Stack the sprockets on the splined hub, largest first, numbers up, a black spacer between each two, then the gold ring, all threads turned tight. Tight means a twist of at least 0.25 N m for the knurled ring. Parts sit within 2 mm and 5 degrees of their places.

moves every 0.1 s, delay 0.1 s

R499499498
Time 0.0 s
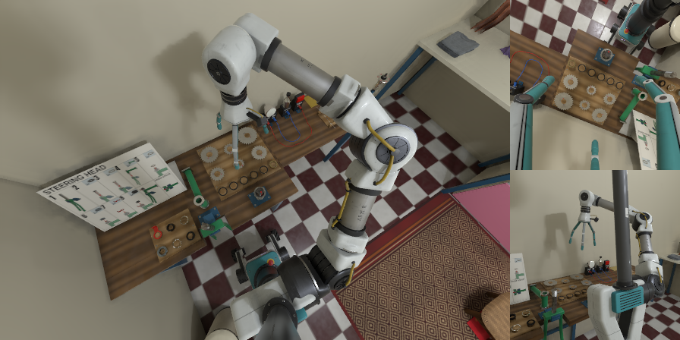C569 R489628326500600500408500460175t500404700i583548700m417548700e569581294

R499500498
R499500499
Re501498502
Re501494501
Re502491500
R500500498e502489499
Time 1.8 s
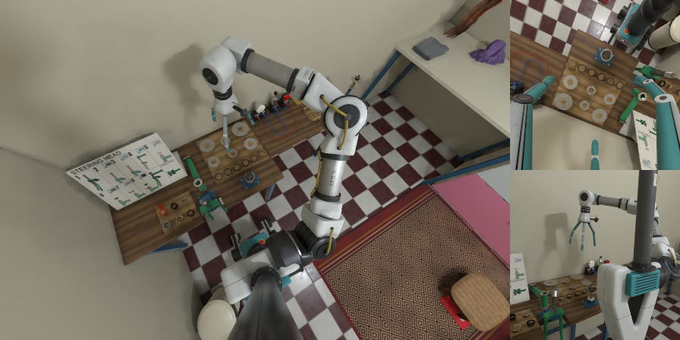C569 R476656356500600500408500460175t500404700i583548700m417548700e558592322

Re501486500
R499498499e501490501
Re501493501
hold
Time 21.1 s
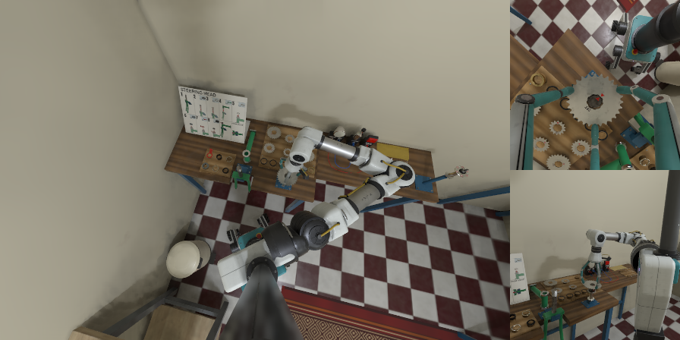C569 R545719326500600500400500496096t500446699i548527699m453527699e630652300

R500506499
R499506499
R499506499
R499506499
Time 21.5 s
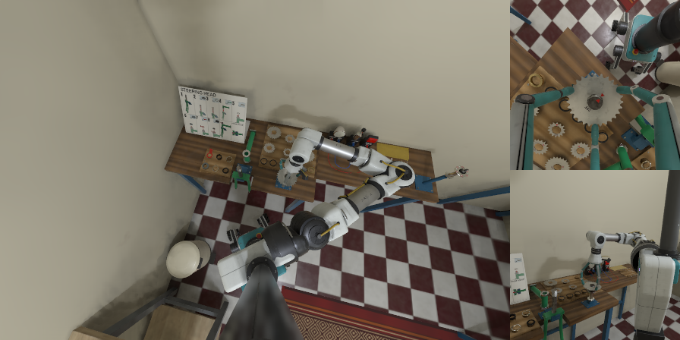C569 R545722326500600500400500496096t500446699i548527699m453527699e630652300

R499506499
R499505498
R499505499
R499506499
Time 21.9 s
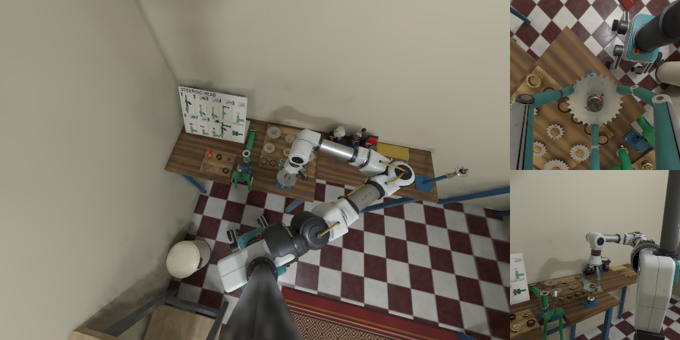C569 R545724326500600500400500496096t500446699i548527699m453527699e630652300

R500506499
R500506499
R500505499
hold
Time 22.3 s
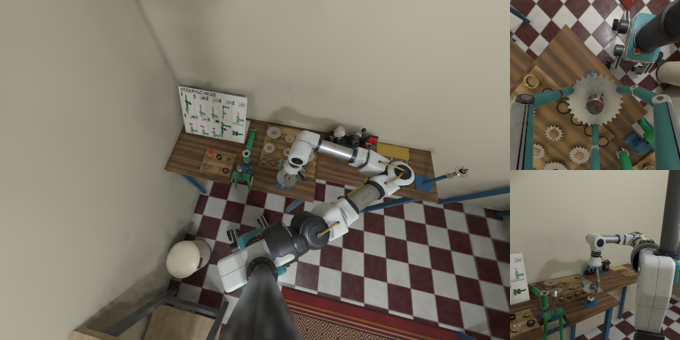C569 R545726326500600500400500496096t500446699i548527699m453527699e630653300

R499501499
hold
hold
hold
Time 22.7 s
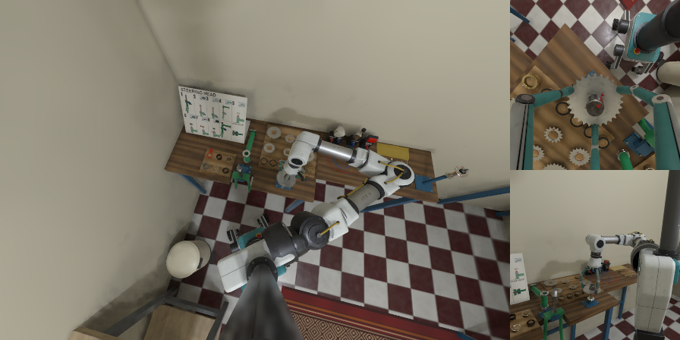C569 R545727326500600500400500496096t500446699i548527699m453527699e630653300

Rt500506500i491495500m509495500
R499497499t500499500i498499500m502499500
Rt500492500i505504500m494503500
Rt500489500i508505500m491505500
Ri508505500m491505500
hold
Rm499501500
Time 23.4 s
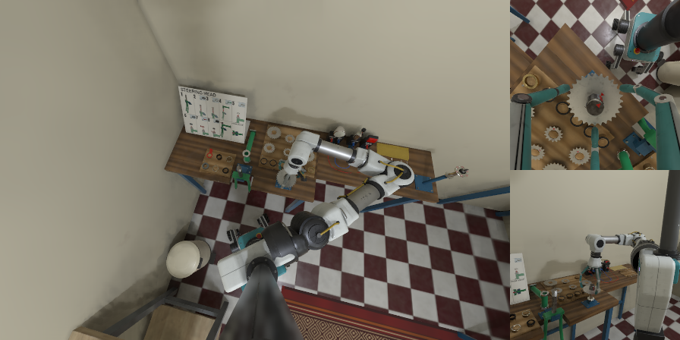C569 R545727326500600500400500496114t500436699i555532700m445531699e630653300

hold
R500499498
hold
R500497498t500503500i498498500m503498500
R499490499t500509500i493496500m507496500
R498481499t500512500i489494500m511494500
R495474503500494499500t500512500i489494500m511494500
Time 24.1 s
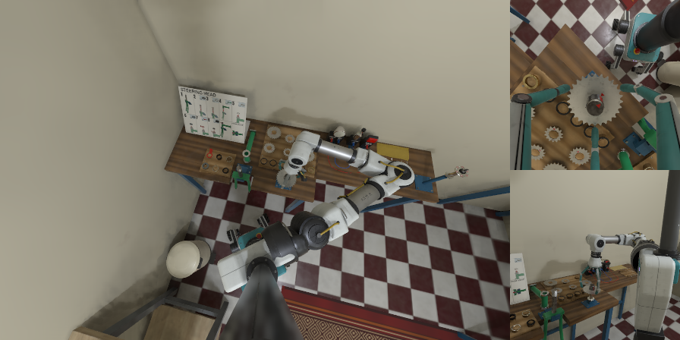C569 R545726326500600500400500496109t500440699i553530699m447530699e630653300

R492470507500488499500t500512500i490494500m510494500
R486473514500483500500t500512500i490494500m510494500
R481479520500481500500t500512500i490494500m510494500
R477486524500480500500t500512500i490494500m510494500
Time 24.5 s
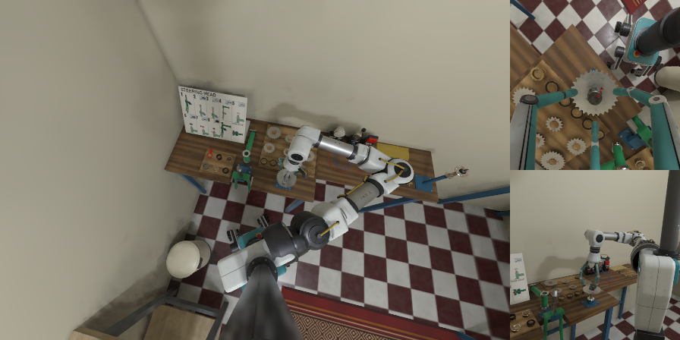C569 R544719328500600500401500487077t500456699i539523699m461523699e628650303

R475492526500480500500t500511500i490494500m510494500
R474495527500480500500t500503499i496498499m504498499
R474497527501480500500t500504499i494497499m506497499
R473499528501479500500t500501500i497499500m502499500
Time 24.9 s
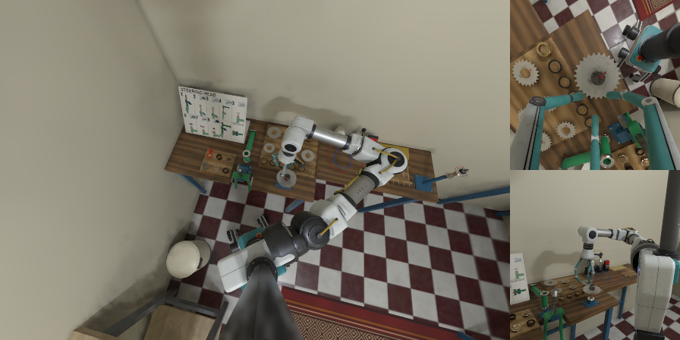C569 R537715336500600499406500466050t500470699i528516699m473516699e622646312

R473500528501479500500t500504500i496497500m504497500
R474501528500479500500t500500501i500500501m500500501
R474503527500480500500t500503500i496498500m504498500
R475507526501480501500t500499500i501501500m499501500e478489520
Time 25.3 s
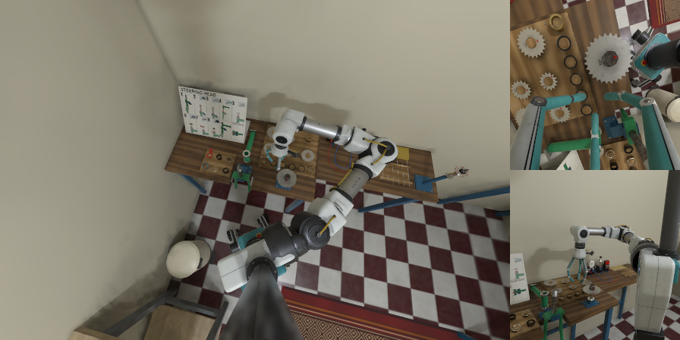C569 R529716345501600500416500446043t500472699i524514699m476514699e614643321

R476511526501480501500t500499500
R478516524501480500500
R480521522501480500500
R482527519501479500500
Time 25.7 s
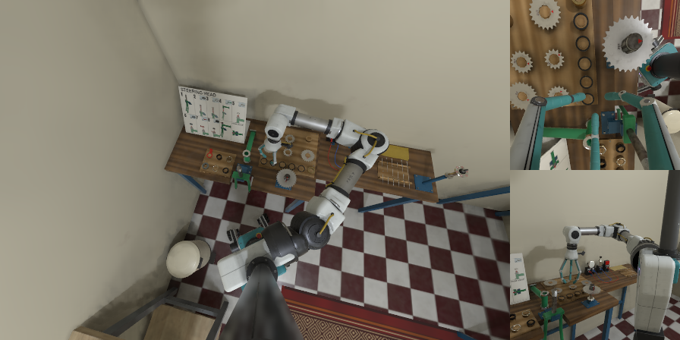C569 R522719353500600500429500430045t500471699i525515699m475515699e606641328

R485530515501479500500
R488533511500479501500
R491534508501480501500
R494536505500480500500
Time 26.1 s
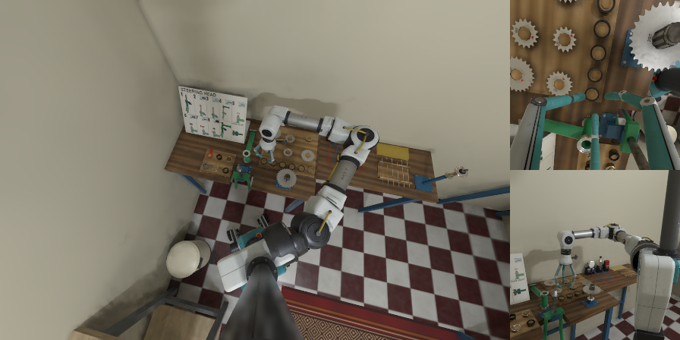C569 R517728359500600500446500416045t500471699i525515699m475515699e600643332

R496536503501480500500e494511505
R498534501501480500500e495510504
R499530500501481500500e496509503
R499523499500486501500
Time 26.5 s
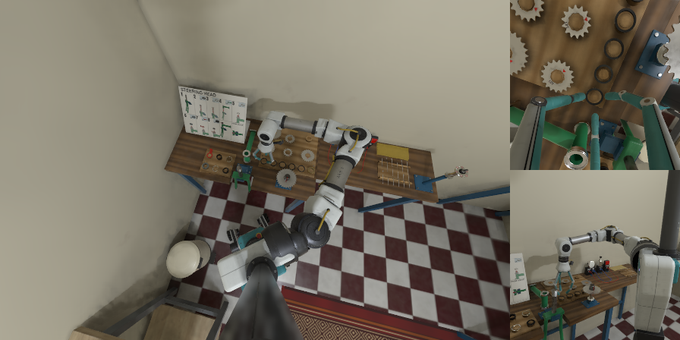C569 R516739361501600500465500406045t500471699i525515699m475515699e598646334

R499517499
R500511498500496500500
hold
hold
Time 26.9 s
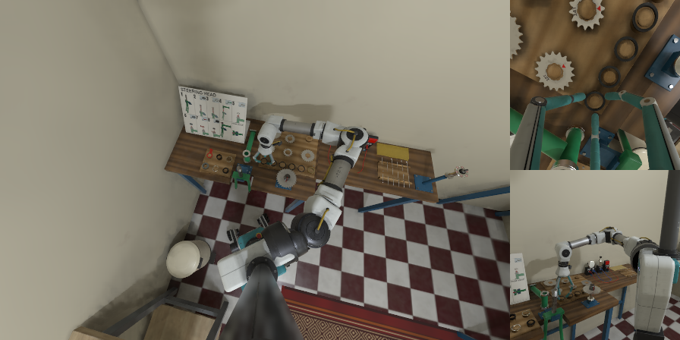C569 R516746361500600500477500403045t500471699i525515699m475515699e597648335

R499500499
R499500499
hold
hold
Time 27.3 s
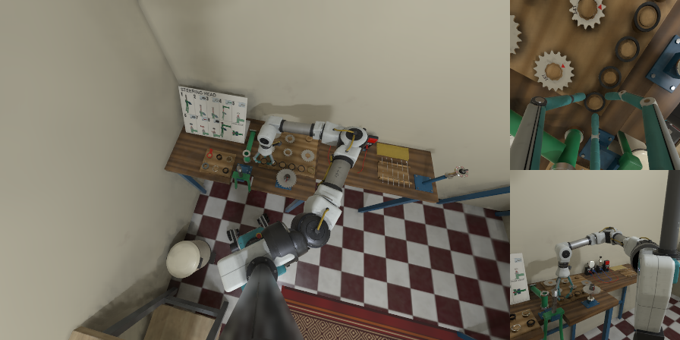C569 R516747361500600500478500403045t500471699i525515699m475515699e597649335

hold
Rt500502500i498499500m501499500
Rt500504500i496498500m503498500
Rt500504500
Rt500504500i497498500m503498500
